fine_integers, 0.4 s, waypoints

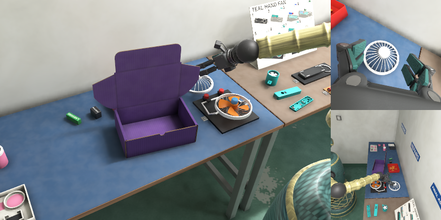R 849 -192 126, 72 19 -66, 26 -96 1, 95. Camera -84 554 905, 65 -38 -66, -48 -88 4
84867,-19250,12616,-27549,-3755,-12415,9529

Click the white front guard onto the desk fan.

87428,-18512,10273,-27546,-3735,-12410,6529
